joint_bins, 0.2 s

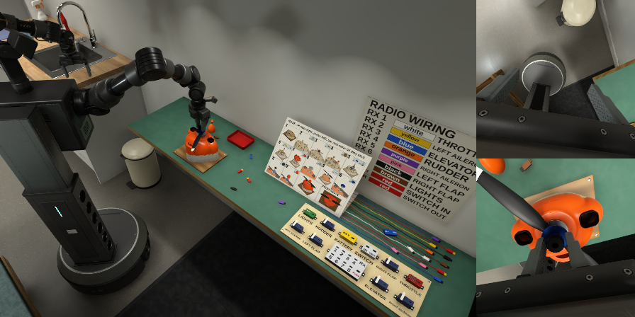R joints 30 135 -74 110 -45 25 -47, 96 -700 173, 0 0 -100, -79 -62 0, 31. L joints 143 -13 -133 90 -30 52 -159, 484 -41 289, 0 0 -100, 0 -100 0, 110. Torso joints 722. Base. Camera -1130 -758 1113, 72 -8 -69, -10 -99 0

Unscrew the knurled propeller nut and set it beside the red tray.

137 127 130 127 117 127 205 72 128 128 128 128 128 128 128 255 128 128 128 128
